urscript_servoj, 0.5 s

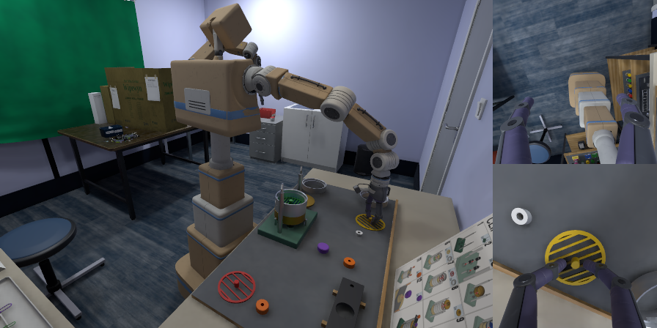R joints 23 81 -74 48 -43 24 26, 137 -725 34, 0 0 -100, 77 64 0, 26, tips 0 -22 146, 0 21 147. L joints 128 10 -120 90 -68 37 -103, 411 149 353, 0 0 -100, 0 -100 0, 126, tips 0 75 146, 0 -74 147. Torso joints 605. Base. Camera -762 -941 590, 66 65 -38, 70 -71 0
servoj([0.4025, 1.4208, -1.2862, 0.8442, -0.7544, 0.4186, 0.4551]) # right
rq_move(203) # right
set_thumb([0.000, -0.022, 0.146]) # right
set_index([0.000, 0.021, 0.147]) # right
servoj([2.2387, 0.1743, -2.0883, 1.5667, -1.1897, 0.6520, -1.7947]) # left
rq_move(0) # left
set_thumb([0.000, 0.075, 0.146]) # left
set_index([0.000, -0.074, 0.147]) # left
set_torso([0.605])
set_base([0.000, 0.000, 0.0000])

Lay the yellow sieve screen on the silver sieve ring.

servoj([0.4044, 1.4228, -1.2860, 0.8455, -0.7567, 0.4185, 0.4541]) # right
rq_move(221) # right
set_thumb([0.000, -0.018, 0.146]) # right
set_index([0.000, 0.016, 0.147]) # right
set_base([0.000, 0.000, -0.0001])
